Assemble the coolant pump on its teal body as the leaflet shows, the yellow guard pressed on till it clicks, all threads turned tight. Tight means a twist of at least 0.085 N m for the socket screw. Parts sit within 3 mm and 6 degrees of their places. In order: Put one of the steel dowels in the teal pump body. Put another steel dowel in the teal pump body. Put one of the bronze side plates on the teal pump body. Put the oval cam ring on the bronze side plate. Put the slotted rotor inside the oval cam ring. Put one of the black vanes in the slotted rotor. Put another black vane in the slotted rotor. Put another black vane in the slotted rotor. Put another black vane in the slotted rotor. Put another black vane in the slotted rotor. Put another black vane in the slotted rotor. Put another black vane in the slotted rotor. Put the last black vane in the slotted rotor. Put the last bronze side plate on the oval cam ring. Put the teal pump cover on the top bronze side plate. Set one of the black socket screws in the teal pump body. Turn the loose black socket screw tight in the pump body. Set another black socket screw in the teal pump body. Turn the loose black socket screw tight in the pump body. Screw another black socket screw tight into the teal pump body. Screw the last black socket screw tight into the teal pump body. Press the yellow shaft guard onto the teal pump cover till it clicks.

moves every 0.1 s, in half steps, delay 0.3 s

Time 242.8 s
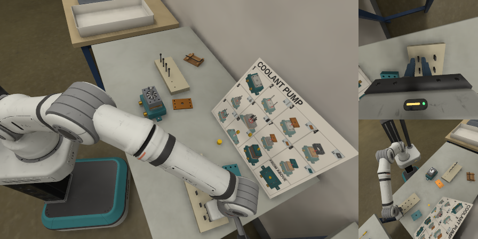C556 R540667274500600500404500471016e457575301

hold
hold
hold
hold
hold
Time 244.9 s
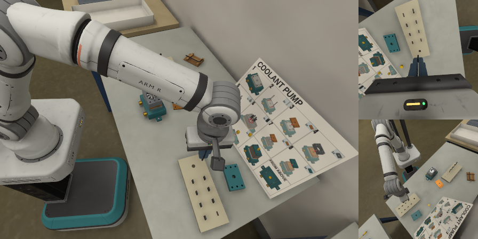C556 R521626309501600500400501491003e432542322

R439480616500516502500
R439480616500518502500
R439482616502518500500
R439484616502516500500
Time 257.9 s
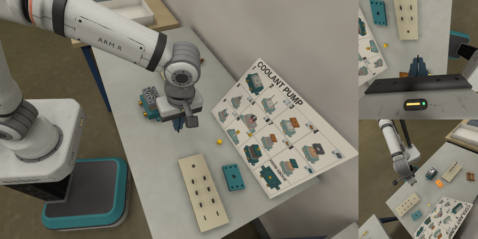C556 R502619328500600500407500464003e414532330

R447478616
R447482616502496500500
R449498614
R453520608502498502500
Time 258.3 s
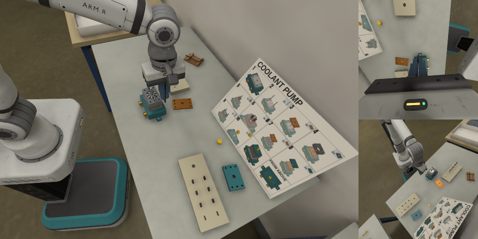C556 R491614353500600500408500462003e404529336

R461546590502498502500
R470572570502498500500
R480596546502498500500
R490606526500498500500
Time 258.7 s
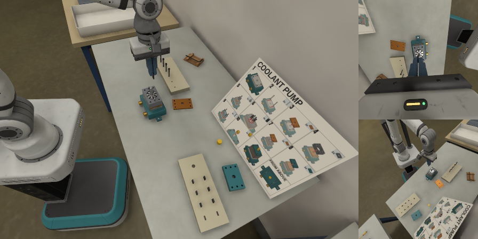C556 R480614377500600500408500460003e399528341

R496594512500498500500
R498574504
R498548500
R500528500
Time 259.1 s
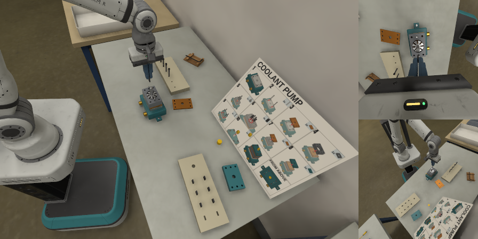C556 R475633388500600500409500458003e404530347

R500512500
hold
hold
hold
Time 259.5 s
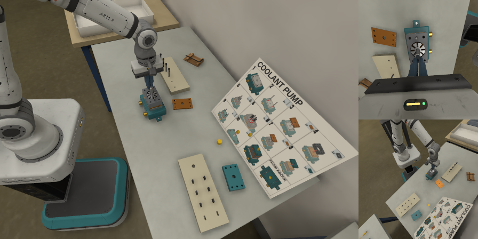C556 R475645389500600500409500458003e409532350

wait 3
R498502500
R498506498
R498508498
R498508500
R500506502
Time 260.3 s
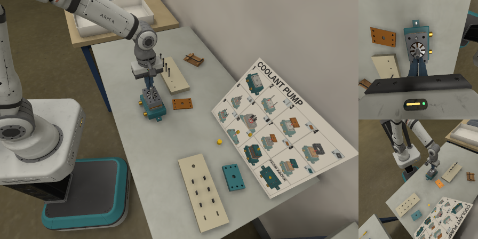C556 R475645389500600500409500458003e410532350

hold
R502502500
R504502502
hold
R500502500
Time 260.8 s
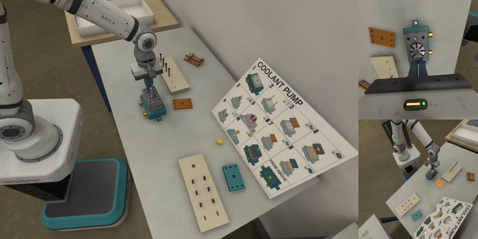C556 R475647388500600500409500458003e410533350

R498502498
hold
hold
hold
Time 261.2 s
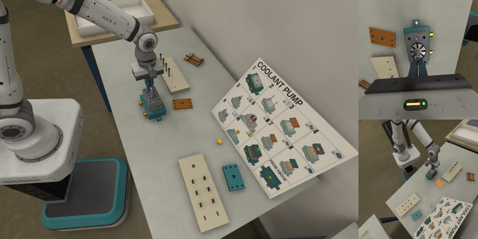C556 R475647389500600500409500458003e411533351

R500502500
R498506500
R498508498
R500508498
R500510500
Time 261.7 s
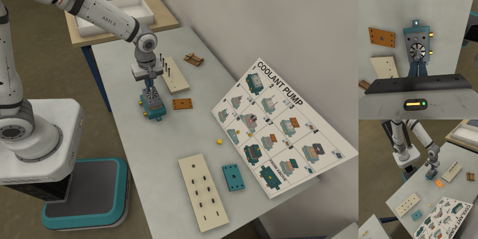C556 R475648389500600500409500458003e411533351

R500510500
R500508500
R500506500500500500510
R498504500500500500508
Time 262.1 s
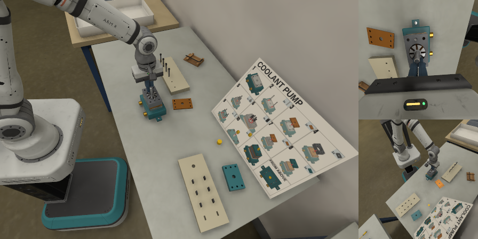C556 R475650388500600500409500458003e412533351

hold
R500500500
hold
hold
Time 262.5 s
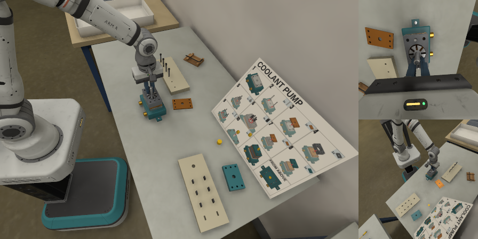C556 R475651388500600500409500458012e412534352

R500484500
R500466500
R502444496
R506426490500502500503
R516414474
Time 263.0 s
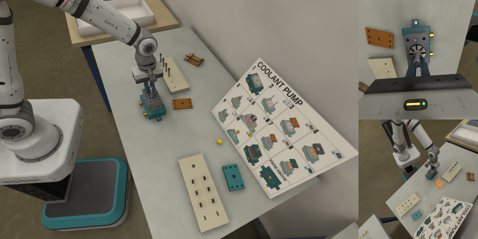C556 R475650388500600500409500458011e412534351

R524414456500502500500
R538434436
R548460420500502500500
R557486406500504500500
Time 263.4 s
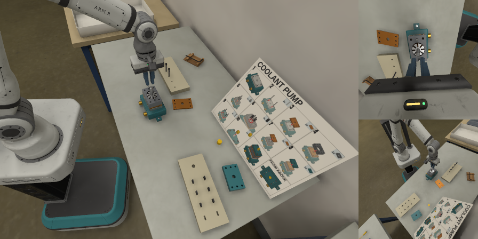C556 R476635386500600500409500459014e405530347

R561506396498504500500
R563520394498504500503
R563528394
R561528394498504500500
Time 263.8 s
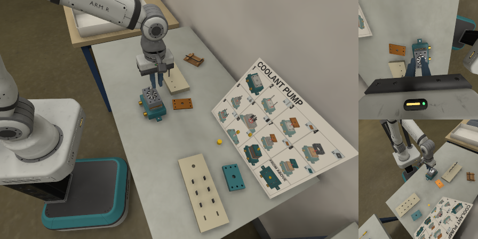C556 R486625369500600501408500460014e405529341

R561528394
R563528394498504498500
R563530394498504498500
R563530396
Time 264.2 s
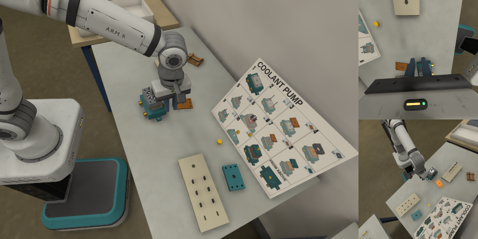C556 R500630346499600501407500463017e416533335

R563528396498504500500
R563528394
R563532394500504498500
R561538398500504498500
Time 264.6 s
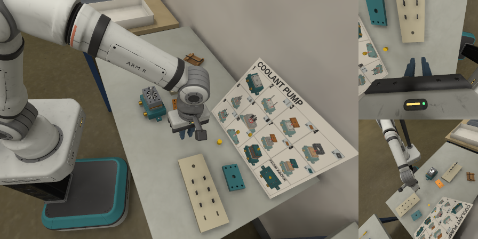C556 R513636323500600501406500465017e428539327

R559544402
R552558412498502500500
R544570426
R530572450498502498500
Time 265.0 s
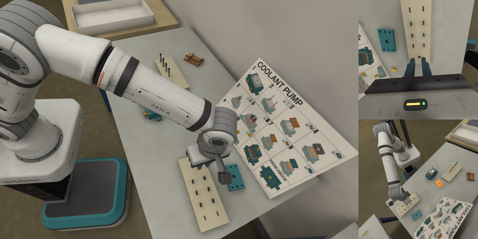C556 R526642301500600501405500468017e441550317

R516564474
R506546490
R502528498
R500514500500502500500
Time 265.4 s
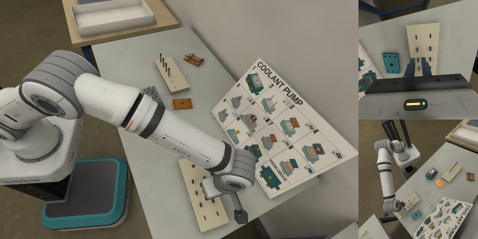C556 R536656285499600500405499469017e452564308

hold
hold
hold
hold
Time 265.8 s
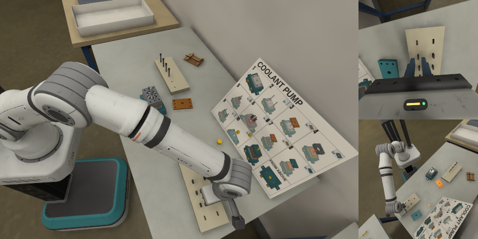C556 R537663283500600500405500470017e454568306

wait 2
R500508500
R500516500
R500518500
R500514500
hold
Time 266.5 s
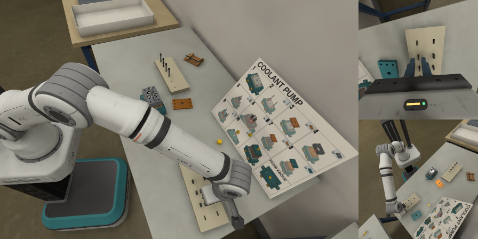C556 R537664283500600500404500470017e455568306

hold
R500500500500500500483
hold
hold
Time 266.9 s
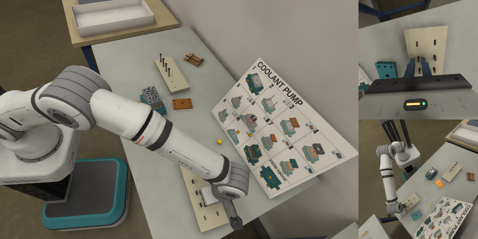C556 R537667283500600500404500470017e455569306

hold
hold
hold
hold
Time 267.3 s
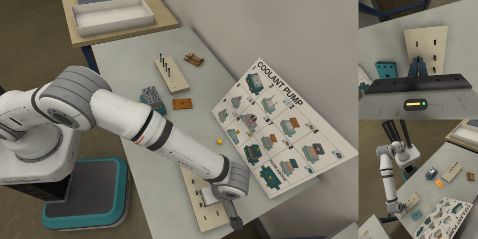C556 R537667283500600500404500470003e455569306

hold
R500482500
R498464502
R494448510500504500500
R488440524500512500500
R472438552500522500500
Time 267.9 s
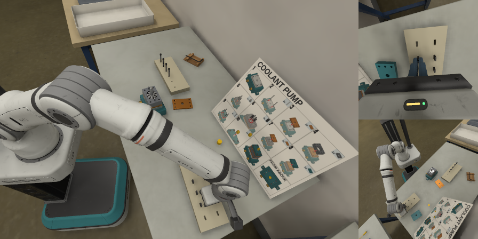C556 R537666283500600500404500470003e455569306

R456440580500530500500
R445450600500536500500
R441464608502540502500
R439474612502544502500
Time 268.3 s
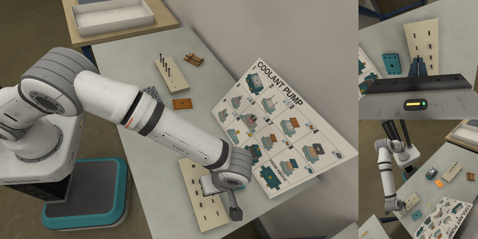C556 R534654289500600500402500479003e450560310

R439476614502546500500
R437478616502548500500
R437480616502550502500
R439480614502550502500
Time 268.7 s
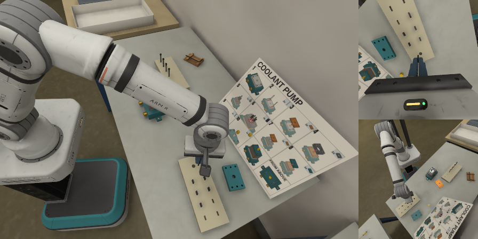C556 R521645312500600500400500509003e438547322

R439478614502550502500
R439478614502550500500
R439480616502548500500
R439482616502546502500
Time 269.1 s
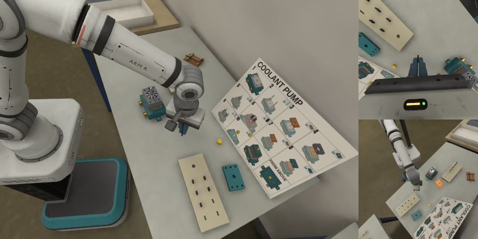C556 R508641337500600500410501544003e426538333

R439486616502542502500
R441496612502538500500
R445510602502534500500
R460528578502526502500
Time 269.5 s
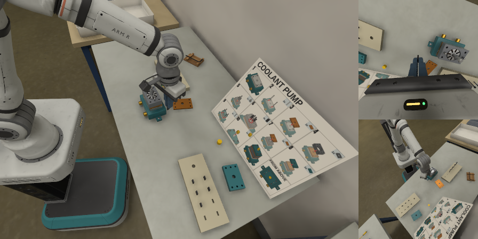C556 R495636362501600500432501574003e415533341

R474544552502518502500
R488540528502510500500
R496528510500504500500
R498514500500502500500
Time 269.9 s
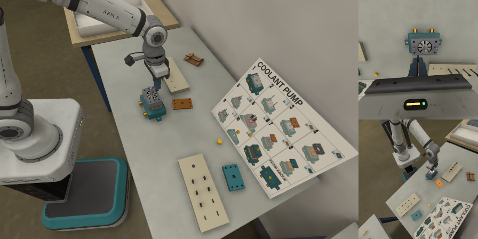C556 R483638383501600500453501588003e411532347

hold
hold
hold
hold
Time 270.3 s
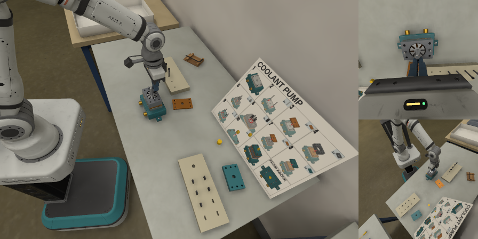C556 R481645386500600500457500590003e413534350

hold
R500500500
hold
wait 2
R500502500498500506500
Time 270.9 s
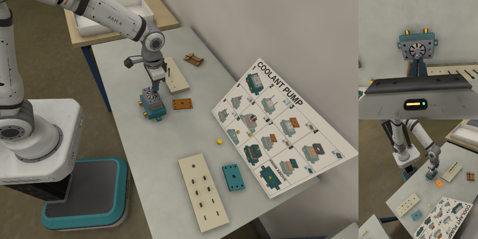C556 R481645386500600500457500590003e413534350

R500506500494500516500
R500510502490500520500
R500510502492500514500
R498506500
R498504498
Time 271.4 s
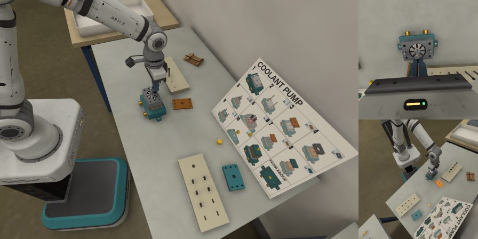C556 R481645386495600498457500590003e416535351

hold
R500504496
hold
R502504498
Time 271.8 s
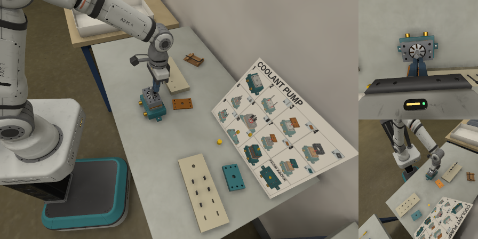C556 R481646386489599495457500590003e419537353

R506506500
R504506500502500494500
R500508500506500488500
hold
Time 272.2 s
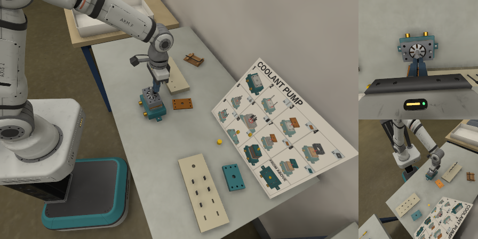C556 R482646386489599495457500590003e419537353

hold
hold
hold
R500500500500500498500
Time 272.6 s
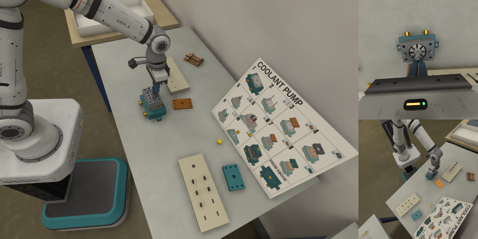C556 R482647386494600497457500590003e418536352

R498502500504500492500
R496504498506500488500
R496506498504500492500
R498508500502500496500
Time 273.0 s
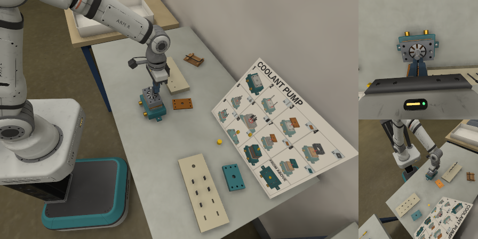C556 R482648386494600497457500590003e417536352

R500510500
R500508500
R500508500
R500508500500500500510
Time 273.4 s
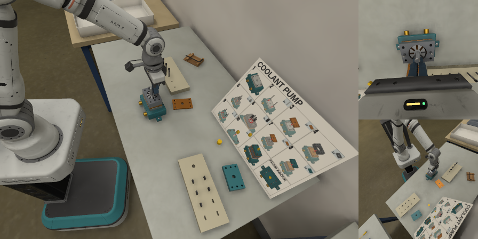C556 R481649386500600500457500590003e415535351

R500506500500500500508
hold
hold
hold
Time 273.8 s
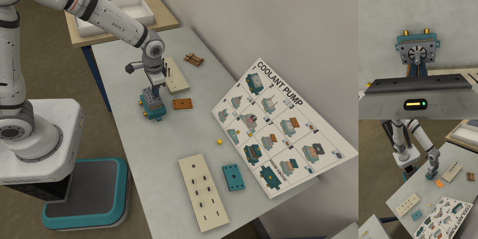C556 R481651386501600500457500590003e416535351

hold
R500484500500502500500
R500464498500506500500
R502438494500512500500
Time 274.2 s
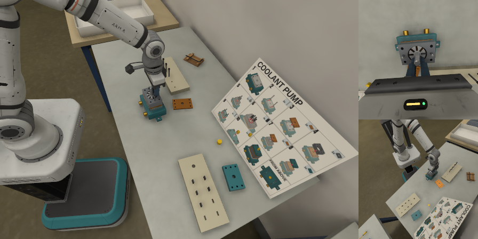C556 R481651386501600500457500590010e416535351

R506420486500520500503
R514412468500526500500
R522416446500530502500
R532438422500536502500
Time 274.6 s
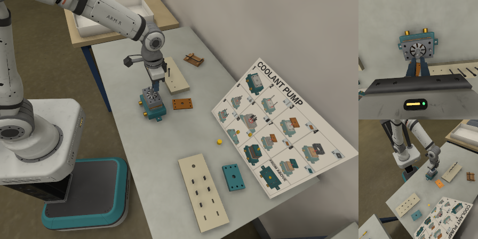C556 R482641385501600500464500593011e413533349

R541466404500540500500
R547494390500542500500
R549514384498546500500
R549526382498550500503
